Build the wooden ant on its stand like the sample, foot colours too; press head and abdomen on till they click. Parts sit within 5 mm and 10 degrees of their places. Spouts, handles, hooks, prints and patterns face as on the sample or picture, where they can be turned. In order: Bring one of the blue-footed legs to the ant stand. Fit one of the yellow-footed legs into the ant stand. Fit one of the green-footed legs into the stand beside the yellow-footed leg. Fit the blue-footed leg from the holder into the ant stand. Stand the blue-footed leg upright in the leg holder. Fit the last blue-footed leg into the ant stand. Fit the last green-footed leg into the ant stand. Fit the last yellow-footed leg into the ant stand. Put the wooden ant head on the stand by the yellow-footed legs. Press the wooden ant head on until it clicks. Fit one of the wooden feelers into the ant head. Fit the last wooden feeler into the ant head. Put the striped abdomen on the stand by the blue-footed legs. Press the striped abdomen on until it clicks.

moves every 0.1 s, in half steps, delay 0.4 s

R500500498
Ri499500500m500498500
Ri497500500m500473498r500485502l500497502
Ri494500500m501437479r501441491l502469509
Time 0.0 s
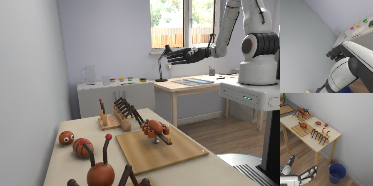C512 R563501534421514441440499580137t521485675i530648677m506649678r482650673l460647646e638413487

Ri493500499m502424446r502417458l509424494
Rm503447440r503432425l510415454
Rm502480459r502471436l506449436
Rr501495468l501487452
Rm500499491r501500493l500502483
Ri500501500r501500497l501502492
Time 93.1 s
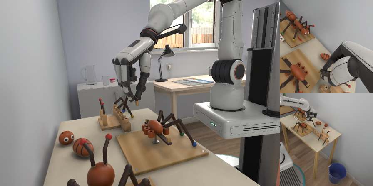C512 R492530387496600499421496439000t522554676i523581678m509564589r486561580l469559573e606434456

R509500485498462498500
R507500482498462498500
R507500484498464498500
R509500485498464498500
R509500485498462498500
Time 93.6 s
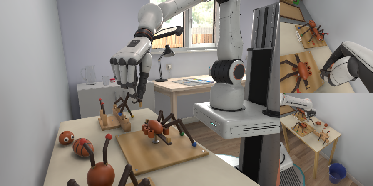C512 R494530383496600499447497415000t522554676i523581678m509564589r486561580l469559573e600434454

R507502484498462498500
R507502484498464498500
R509502485498464498500
R509502487498462498500
R507504486500462500500
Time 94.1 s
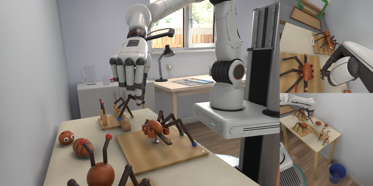C512 R496531378497600498480497402000t522554676i523581678m509564589r486561580l469559573e591435451

R507504484500464500500
R507504484498464498500
R507506486498464498500
R507508486500462498500
R507506486500462498500
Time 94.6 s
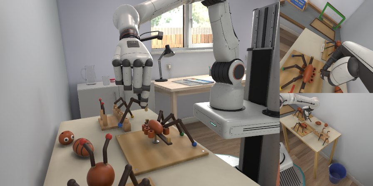C512 R498532374498600497516497401000t522554676i523581678m509564589r486561580l469559573e581438446

R507508488500464498500
R507510488500464500500
R507512488500464500500
R507516490500464498500
R507524492500470498500
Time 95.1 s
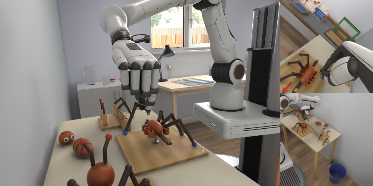C512 R500534369500600496549497413000t522554676i523581678m509564589r486561580l469559573e570443440

R505530492500478500500
R504528496
R502522500
R502512504500500500500
hold
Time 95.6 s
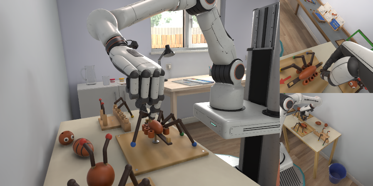C512 R501539366501600497574497432000t522554676i523581678m509564589r486561580l469559573e562449434

R502496502500500500500
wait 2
R502498502496498502500
R500500502492498501500
R500502502
R502504502
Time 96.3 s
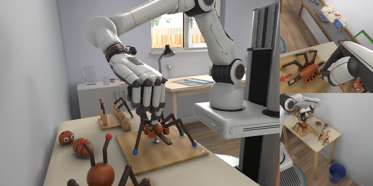C512 R501543366501600497576497435000t522554676i523581678m509564589r486561580l469559573e559451432

R502504502498500500500
R502504504
R502504504
R502502502
hold
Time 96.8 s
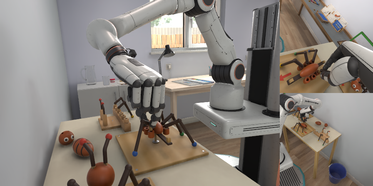C512 R501544366501600493576495436000t522554676i523581678m509564589r486561580l469559573e559450432

hold
R502502502t503519493i503480492
R502506502t503521493i503478492
R502508502
R502506502t504522492i504478491
R502504504
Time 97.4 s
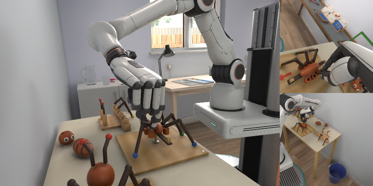C512 R501546366501600493576495436000t522554676i523581678m509564589r486561580l469559573e559451432

hold
hold
hold
R502500502
R502504502
